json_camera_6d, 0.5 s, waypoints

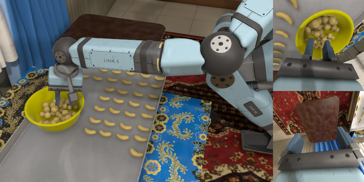R 59 -491 1075, 0 75 67, -29 64 -71, 94. L -224 23 866, -21 76 62, -96 -4 -28, 28. Camera 683, 0 -75 -67
{"right": {"position": [0.059, -0.491, 1.075], "rotation": [0.957, 0.191, -0.220, -0.291, 0.637, -0.713], "gripper": 0.094}, "left": {"position": [-0.224, 0.023, 0.866], "rotation": [0.189, 0.651, -0.735, -0.960, -0.036, -0.279], "gripper": 0.028}}

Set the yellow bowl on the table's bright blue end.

{"right": {"position": [0.059, -0.491, 1.075], "rotation": [0.957, 0.191, -0.219, -0.291, 0.638, -0.713], "gripper": 0.094}, "left": {"position": [-0.157, -0.002, 0.884], "rotation": [0.183, 0.655, -0.733, -0.868, -0.243, -0.434], "gripper": 0.028}}
